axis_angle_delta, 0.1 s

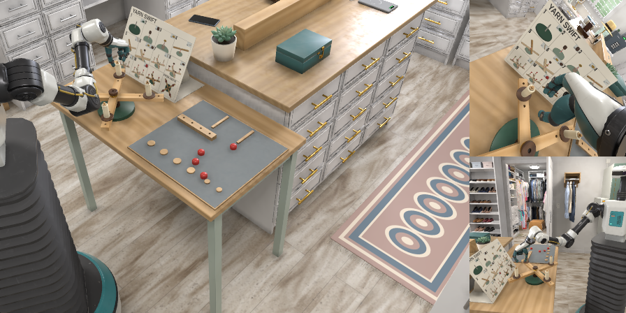R 556 -482 984, 0 0 -100, 66 -75 1, 39, tips 15 20 124, 24 74 125, 6 74 125, -10 40 66, -21 39 60. Base. Camera -1257 -390 2088, 69 -24 -69, -31 -95 2

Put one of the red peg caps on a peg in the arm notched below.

position: -1.2 0.1 -0.3; rotation: 0.07 0.14 0.99 2.8; thumb: 0.0 0.0 0.0; middle: 0.0 0.0 0.0; ring: 0.0 0.0 0.0; little: 0.0 0.0 0.0
base: 0.0 0.0 0.0
